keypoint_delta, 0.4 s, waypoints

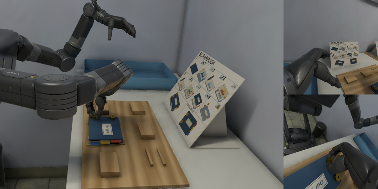R -130 473 973, 0 100 0, -70 1 72, 17, tips 15 31 124, 23 62 125, 6 64 125, -10 40 61, -21 40 55. L -73 229 1351, 33 65 -68, -94 28 -18, 96, tips 15 12 123, 21 -106 124, 4 -106 125, -13 -107 122, -28 -104 102. Base. Camera 521, 3 36 93, 100 -10 0

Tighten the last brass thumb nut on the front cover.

R500500501474500505526500495t500510497i499494498m500494498r500501496l500501497 L500500500t500500500 B500500500
